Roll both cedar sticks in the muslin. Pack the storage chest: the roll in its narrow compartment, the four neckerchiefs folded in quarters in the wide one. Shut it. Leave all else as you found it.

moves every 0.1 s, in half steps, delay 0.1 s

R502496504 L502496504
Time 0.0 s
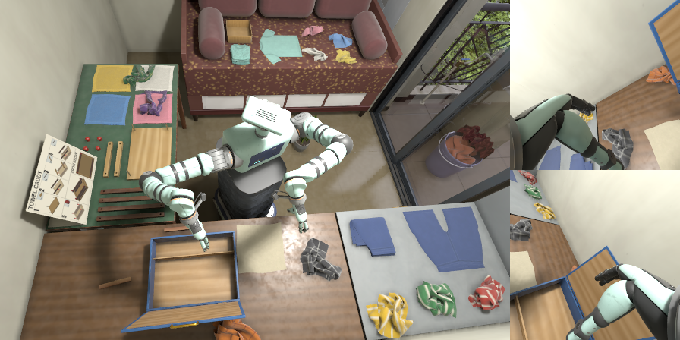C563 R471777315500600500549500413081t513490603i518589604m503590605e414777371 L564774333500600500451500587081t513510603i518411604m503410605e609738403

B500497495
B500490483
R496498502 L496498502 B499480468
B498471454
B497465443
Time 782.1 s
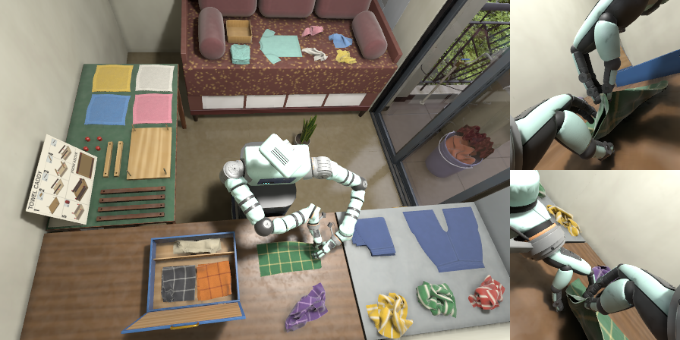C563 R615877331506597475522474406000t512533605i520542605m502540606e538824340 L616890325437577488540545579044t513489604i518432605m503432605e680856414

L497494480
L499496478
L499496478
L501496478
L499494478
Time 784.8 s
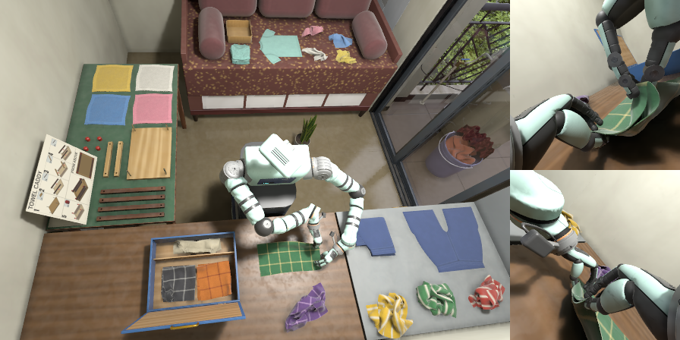C563 R615877331506597475522474406000t512533605i520542605m502540606e538824340 L619891313437577488540545579011t513474605i518449605m503450605e677859405

L500498502t500495500i500505500m500505500
L500498502t500495500i500505500m500505500
L500496500t500495500i500506500m500505500
Lt500494500i500506499m500505500
L498496500t500493499i500506498m500505499
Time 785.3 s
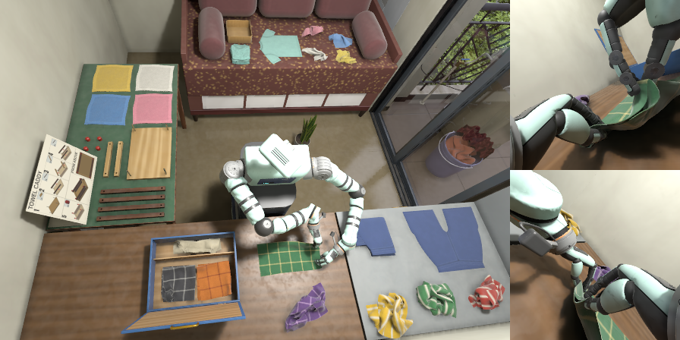C563 R615877331506597475522474406000t512533605i520542605m502540606e538824340 L619891313437577488540545579000t513468605i518456606m503457606e677859405

Li500504499m500502499
Lt501488496i499508497m500504498
Lt502482493i498512495m501506496
Lt502479491i498514494m501508496
hold
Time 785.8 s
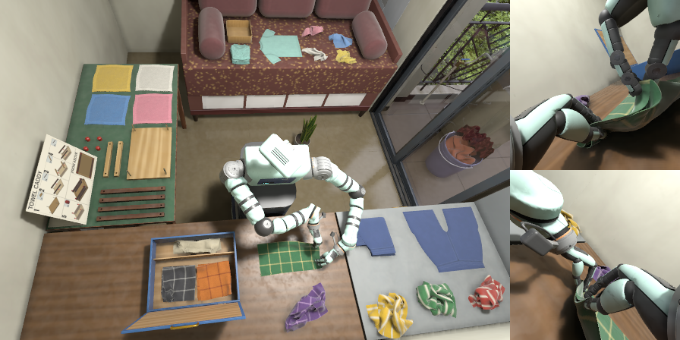C563 R615877331506597475522474406000t512533605i520542605m502540606e538824340 L619891313437577488540545579000t512467605i518458606m503459606e677859404

hold
Li501514494
R498496502
hold
hold
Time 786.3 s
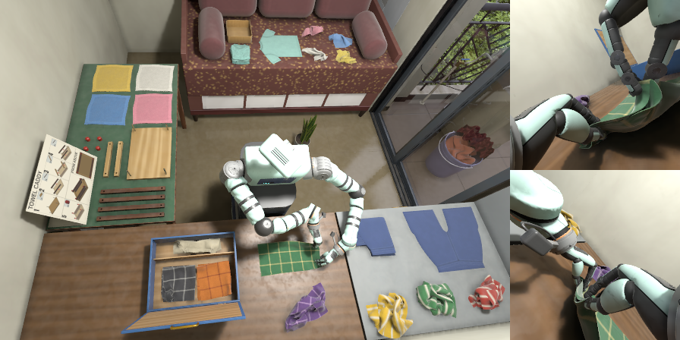C563 R615877331506597475522474406000t512533605i520542605m502540606e538824340 L619891313437577488540545579000t512468605i517458605m503459606e677859404

hold
hold
R496494504500500498500 L496488500500502498500
R492490506 L490478499500504496500
R488484505502500496500 L484468499500506492500e513468479
R486480505504500496500 L482460497501508490500e516460473
